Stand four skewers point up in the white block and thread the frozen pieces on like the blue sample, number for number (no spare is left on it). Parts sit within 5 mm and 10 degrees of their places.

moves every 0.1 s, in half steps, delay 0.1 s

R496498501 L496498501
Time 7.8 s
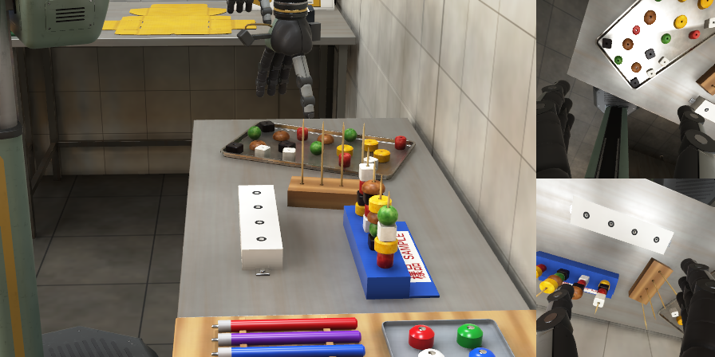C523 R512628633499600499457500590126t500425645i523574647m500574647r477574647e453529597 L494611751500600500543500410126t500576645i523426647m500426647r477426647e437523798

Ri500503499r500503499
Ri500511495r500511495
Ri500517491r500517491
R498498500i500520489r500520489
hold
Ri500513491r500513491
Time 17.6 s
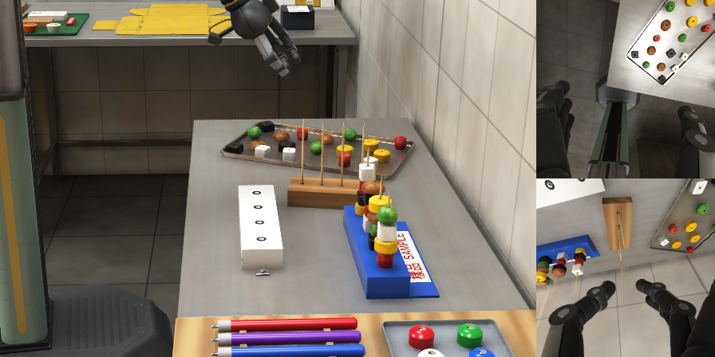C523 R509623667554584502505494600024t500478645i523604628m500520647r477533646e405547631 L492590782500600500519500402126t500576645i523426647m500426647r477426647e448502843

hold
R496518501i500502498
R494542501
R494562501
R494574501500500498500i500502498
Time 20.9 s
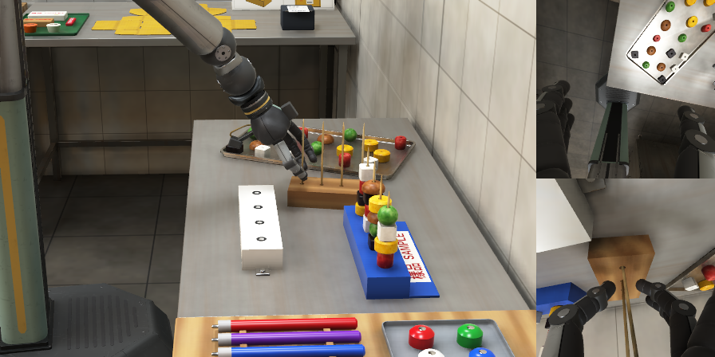C523 R519675668555584503505494600024t500478645i523607625m500520647r477533646e430562638 L492590782500600500519500402126t500576645i523426647m500426647r477426647e448502843

hold
Rt500503501m500498500
hold
Rt500503501m500498501
Rt500504500m500498500
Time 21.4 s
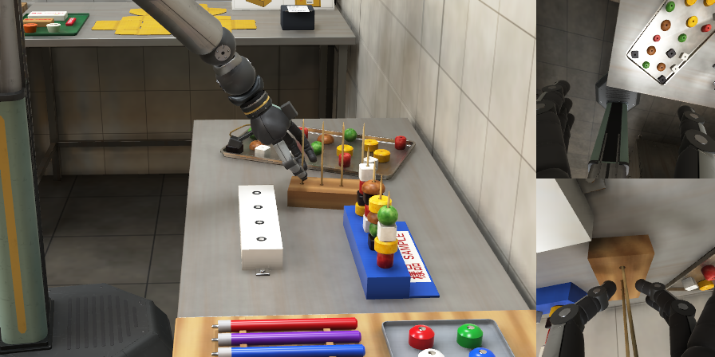C523 R519675668555584503505494600022t500480646i523607625m500519647r477533646e430562638 L492590782500600500519500402126t500576645i523426647m500426647r477426647e448502843

Rt500505500m500498501
Rt500506499m500497500
Rt500506499
Rt500506499m500497500
Rm500496500
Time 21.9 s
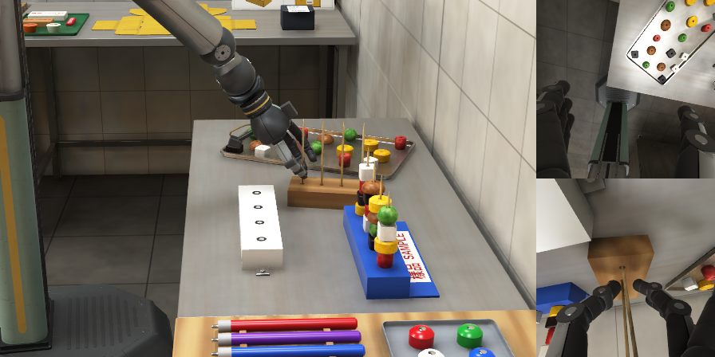C523 R519675668555584503505494600013t500486646i523607625m500516648r477533646e430562638 L492590782500600500519500402126t500576645i523426647m500426647r477426647e448502843

hold
Rm500496499
Rm500495499
hold
hold
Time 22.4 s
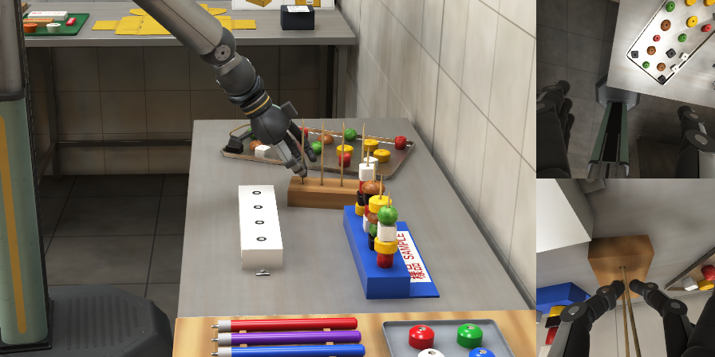C523 R519675668555584503505494600003t500490645i523607625m500511647r477533646e430562638 L492590782500600500519500402126t500576645i523426647m500426647r477426647e448502843

hold
Rt500501500m500497499
Rm500495498
Rt500502500m500494498
R498492502t500503499
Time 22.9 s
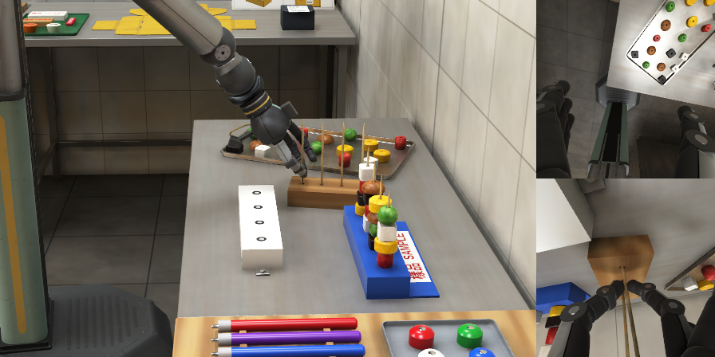C523 R519675668555584503505494600002t500490645i523607625m500509647r477533646e430562638 L492590782500600500519500402126t500576645i523426647m500426647r477426647e448502843

R498484502t500504498
R498476502t500505498m500497498
R498470502
R498468502m500497499
R498466502
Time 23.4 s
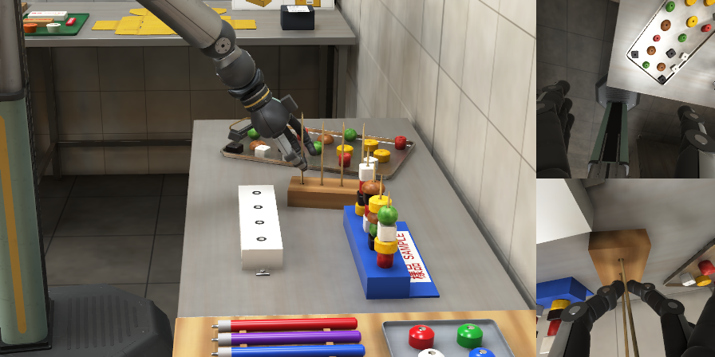C523 R519670668555583503505493600000t500491645i523607625m500509646r477533646e428559636 L492590782500600500519500402126t500576645i523426647m500426647r477426647e448502843

R498468502
R498474502
R498486502
hold
hold
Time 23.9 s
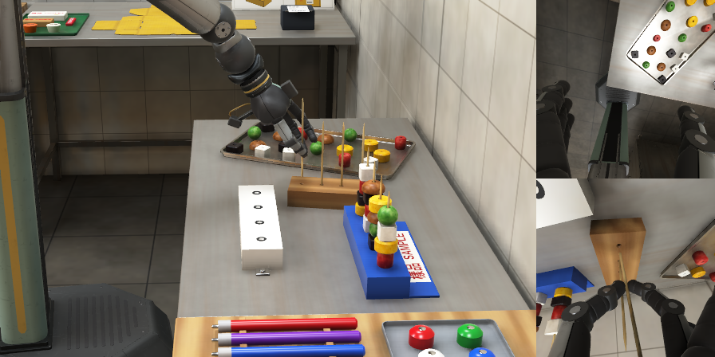C523 R519664668555584503505494600000t500491645i523607625m500509647r477533646e426557636 L492590782500600500519500402126t500576645i523426647m500426647r477426647e448502843

R485490492500498498500
R468484480
R446484464504494499500
R428488452506488499500e431470485 Le501502494
R419494443506486497500
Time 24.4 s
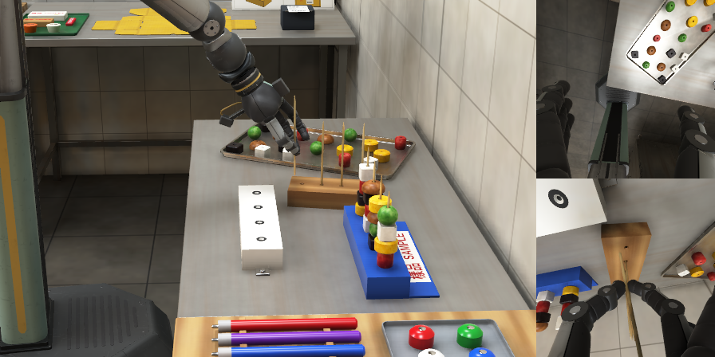C523 R513662664555583505503492600000t500491645i523607625m500509647r477533646e419553634 L492590782500600500519500402126t500576645i523426647m500426647r477426647e448502843

R426500450508488497500
R443510462506492499500
R467514477 L499500504
R485510490
hold
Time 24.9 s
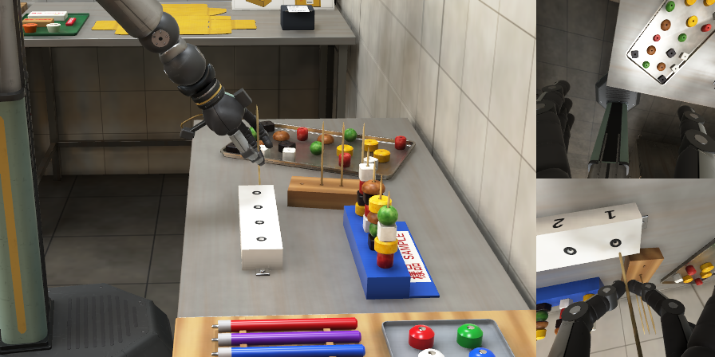C523 R496664652556582514494487599000t500491645i523607625m500509647r477533646e406547632 L492590782500600500519500402126t500576645i523426647m500426647r477426647e448502843

hold
hold
hold
hold
R497502504
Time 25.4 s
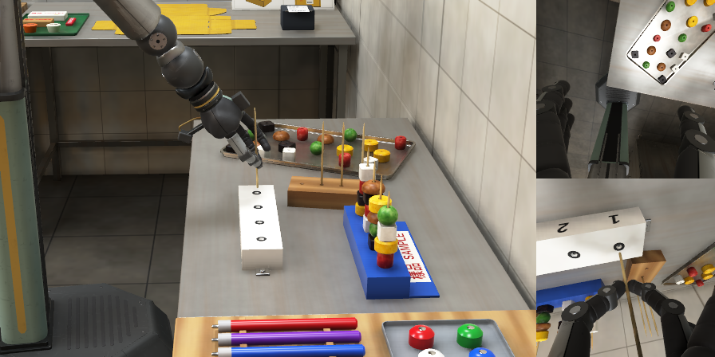C523 R496664651556582514494487599000t500491645i523607625m500509647r477533646e406547632 L492590782500600500519500402126t500576645i523426647m500426647r477426647e448502843

R495508503
R496508501
R498506502
R498508502
R498510502
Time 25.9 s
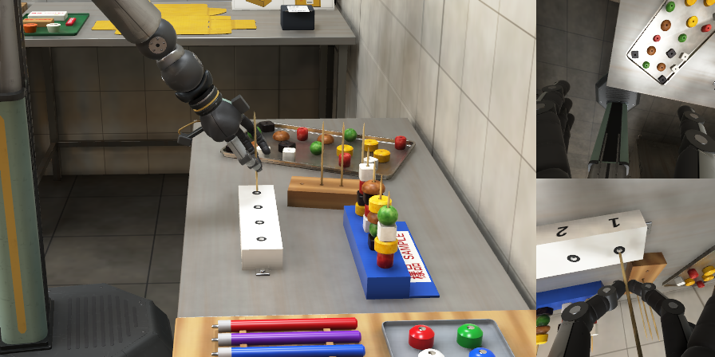C523 R496666652556582514494487599000t500491645i523607625m500509647r477533646e407548632 L492590782500600500519500402126t500576645i523426647m500426647r477426647e448502843

R498512502
R498516502
R498520502
R498522502
R498520502
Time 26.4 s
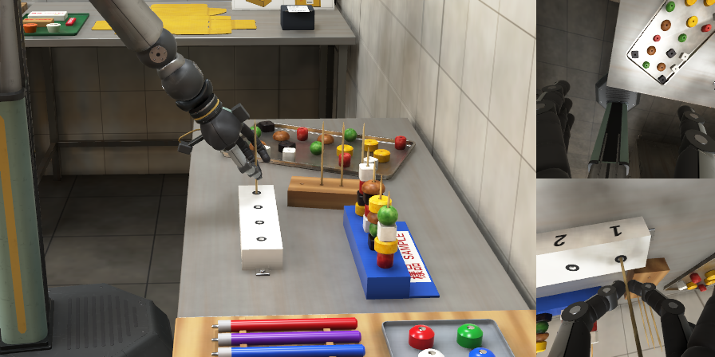C523 R496671652556582514494487599000t500491645i523607625m500509647r477533646e411551632 L492590782500600500519500402126t500576645i523426647m500426647r477426647e448502843

R498514502
R498508502
hold
R496500501
hold
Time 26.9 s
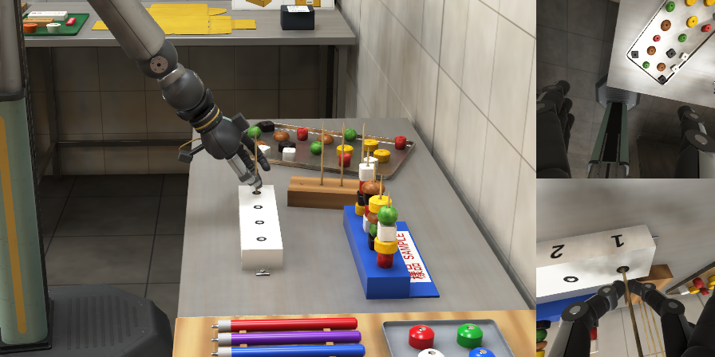C523 R496675652556582514494487599000t500491645i523607625m500509647r477533646e413552632 L492590782500600500519500402126t500576645i523426647m500426647r477426647e448502843

R498498502
hold
Rt500497499m500502500
hold
Rt500497499m500502500
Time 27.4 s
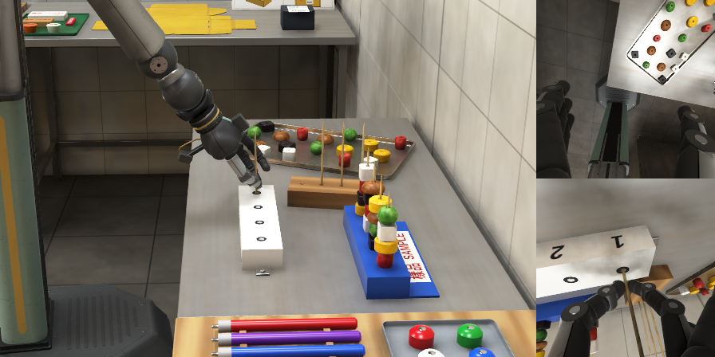C523 R496675652556582514494487599003t500490644i523607625m500510647r477533646e413552632 L492590782500600500519500402126t500576645i523426647m500426647r477426647e448502843

Rt500497499m500502499
Rt500495500m500502500
Rt500494501m500502500
Rt500494501m500502499
Rt500493501m500502499
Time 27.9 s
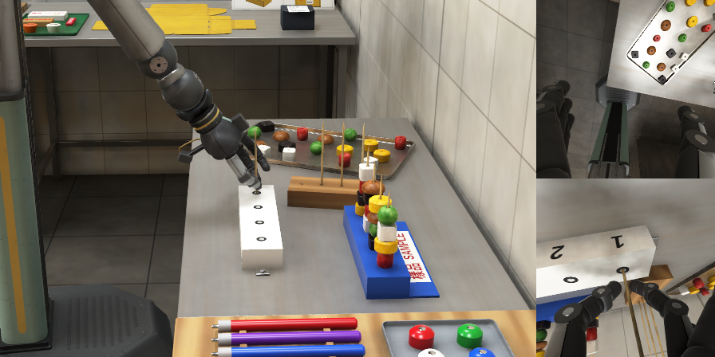C523 R496675652556582514494487599011t500484644i523607625m500513647r477533646e413552632 L492590782500600500519500402126t500576645i523426647m500426647r477426647e448502843

Rm500502500
Rm500503500
Rm500504500
hold
Rm500504500
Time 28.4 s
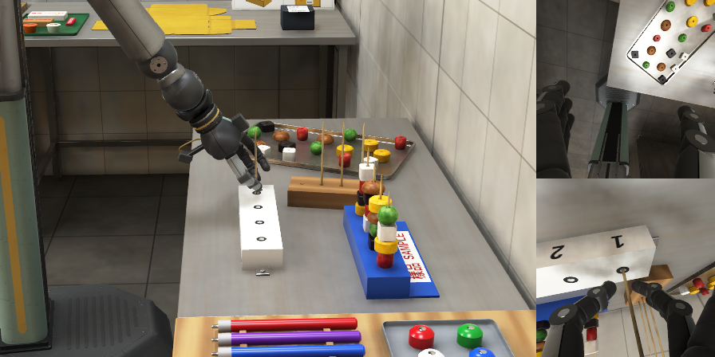C523 R496675652556582514494487599020t500479645i523607625m500517646r477533646e413552632 L492590782500600500519500402126t500576645i523426647m500426647r477426647e448502843

R496494499
R484476498
R473452494
R469426494
R472408496e423460500
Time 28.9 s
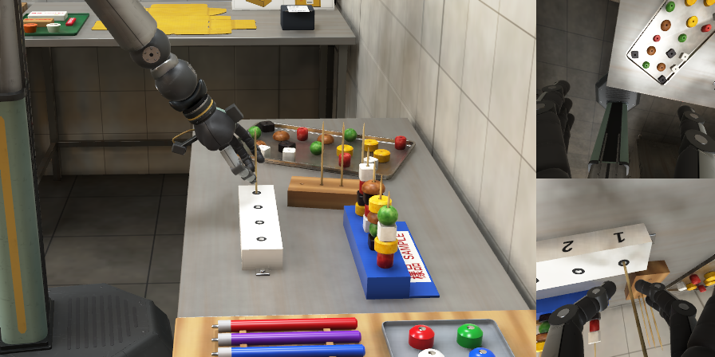C523 R492668650556582514494487599023t500479645i523607625m500519646r477533646e408549632 L492590782500600500519500402126t500576645i523426647m500426647r477426647e448502843

R484398502500498502500
R495398509
R503412523498498502500
R509434540
R516462557
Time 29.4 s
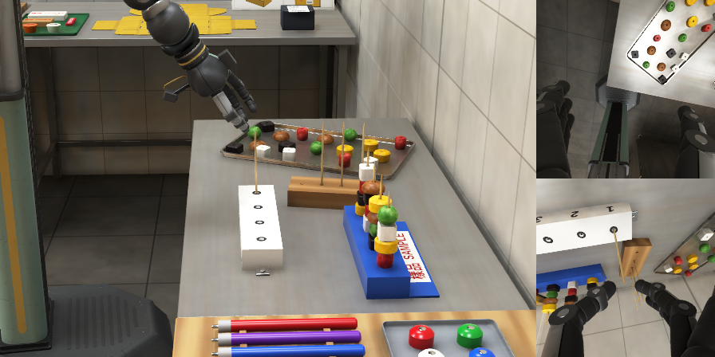C523 R490642654555583514493488599023t500479645i523607625m500519646r477533646e390537633 L492590782500600500519500402126t500576645i523426647m500426647r477426647e448502843

R523482566500498500500
R535494551
R549498525498498500500
R563504495
R569514479498498502500
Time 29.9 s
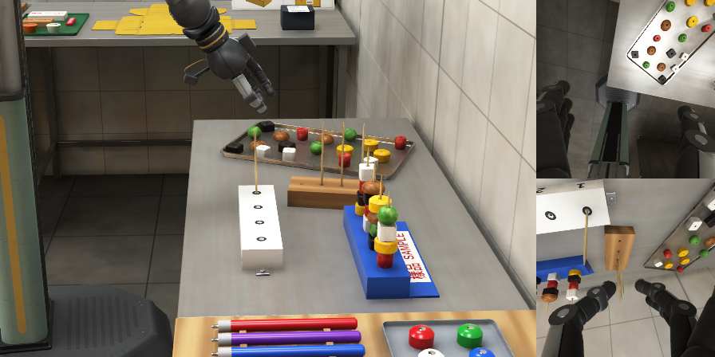C523 R500640664554583514492489599023t500479645i523607625m500519646r477533646e398541632 L492590782500600500519500402126t500576645i523426647m500426647r477426647e448502842

R567540483
R561564496
R551578509498498500500
R544582516
R534572517
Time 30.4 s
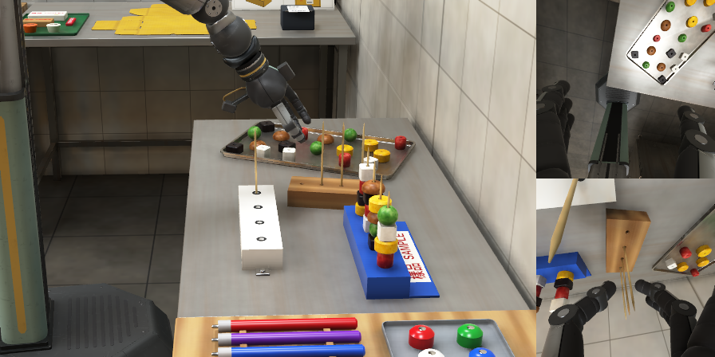C523 R518655662553584514490490599023t500479645i523607625m500519646r477533646e417551633 L492590782500600500519500402126t500576645i523426647m500426647r477426647e448502843

R526554514
R513528506
hold
R496498501
hold
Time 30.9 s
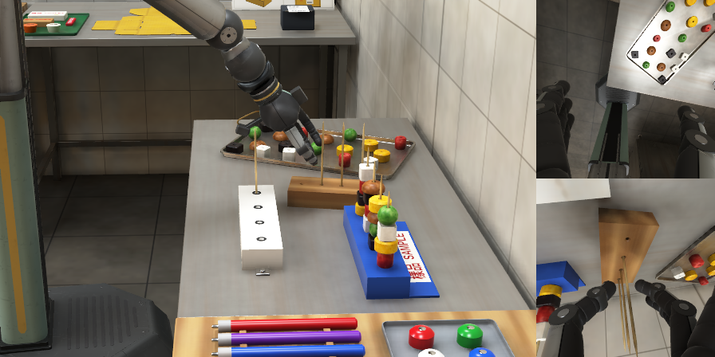C523 R523666664553583513490490599023t500479645i523607625m500519646r477533646e426559636 L492590782500600500519500402126t500576645i523426647m500426647r477426647e448502843

hold
hold
R512518504
R523540507e542526518
R525544507
R523532507
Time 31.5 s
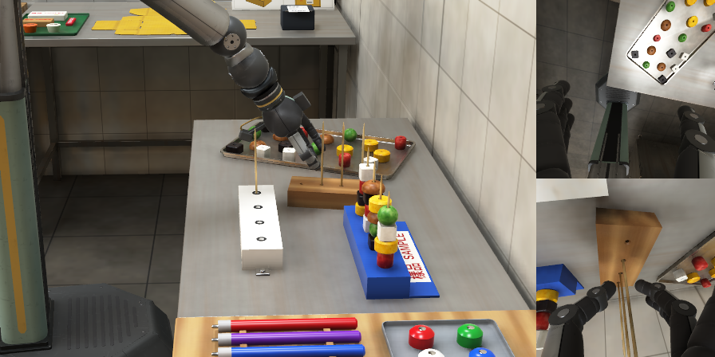C523 R526672665553584514490490599023t500479645i523607625m500519646r477533646e432563639 L492590782500600500519500402126t500576645i523426647m500426647r477426647e448502843

R509518505
hold
hold
hold
hold
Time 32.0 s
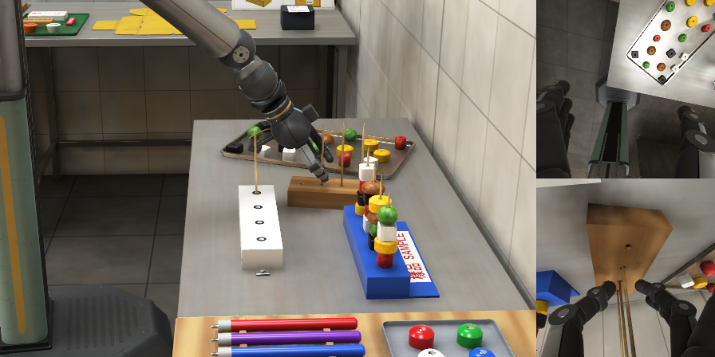C523 R528675666553583513490490599023t500479645i523607625m500519646r477533646e434564640 L492590782500600500519500402126t500576645i523426647m500426647r477426647e448502843

hold
Rt500503501m500498500
hold
hold
Rt500504501m500498501
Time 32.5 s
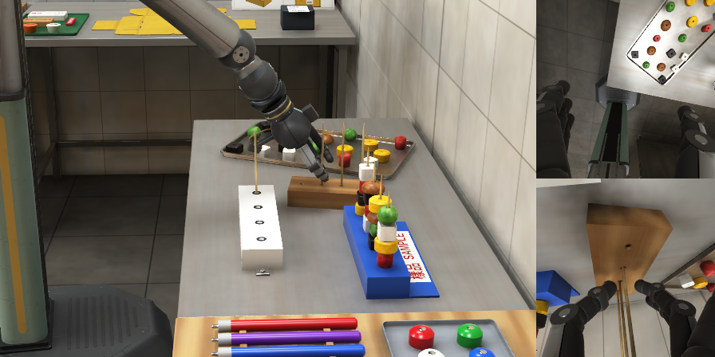C523 R528675666553583513490490599019t500481646i523607625m500518646r477533646e434564640 L492590782500600500519500402126t500576645i523426647m500426647r477426647e448502843

Rt500505500m500498500
Rt500505500m500498501
Rt500506499m500498500
Rt500506499m500498500
Rm500498500
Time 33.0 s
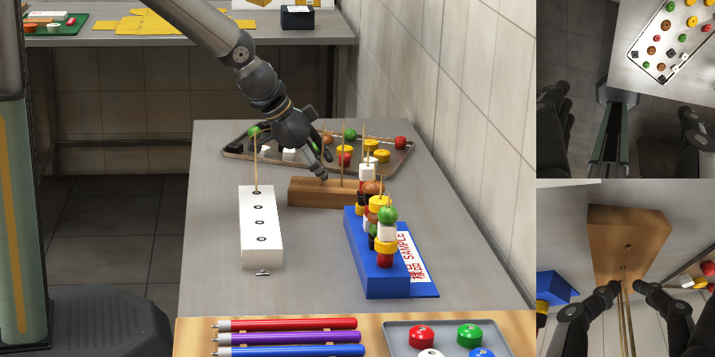C523 R528675666553583513490490599011t500487646i523607625m500516647r477533646e434564640 L492590782500600500519500402126t500576645i523426647m500426647r477426647e448502843

Rm500498500
Rm500498501
Rm500498500
Rm500497500
Rm500496499
